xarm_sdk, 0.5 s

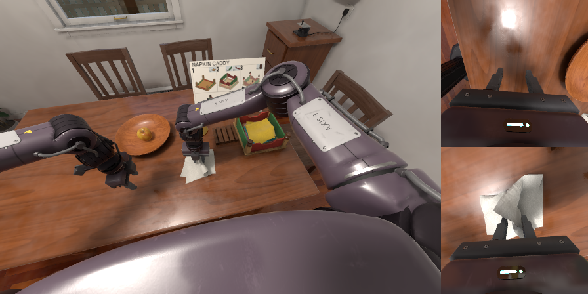R 479 16 46, 0 0 -100, -21 -98 0, 30. L 403 273 118, 0 0 -100, 100 0 0, 49. Base. Head -12 56. Camera 126 -12 665, 54 -12 -83, -21 -98 0
right.set_servo_cartesian([478.7, 16.1, 45.9, 179.8, 0.2, -12.0])
right.set_gripper_position(231)
left.set_servo_cartesian([403.1, 273.0, 117.8, 179.8, 0.1, 90.0])
left.set_gripper_position(379)
base.move(0.0, 0.0, 0.0)
head.move(-11.9, 55.9)

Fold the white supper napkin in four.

right.set_servo_cartesian([478.6, 9.6, 81.2, 180.1, 0.2, -19.9])
right.set_gripper_position(317)
left.set_servo_cartesian([424.0, 234.5, 109.8, 180.3, -0.2, 84.1])
left.set_gripper_position(492)
base.move(0.0, 0.1, 0.0)
